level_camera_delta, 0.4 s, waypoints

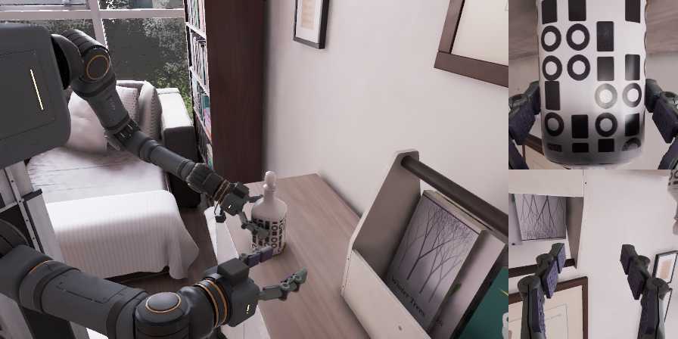R 48 419 440, 69 21 69, -70 -1 71, 65. L 51 563 752, 85 46 -27, 31 0 95, 102. Camera 643, 0 47 88, 100 -1 0

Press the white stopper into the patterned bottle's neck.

R500500500 L458491515500500500503
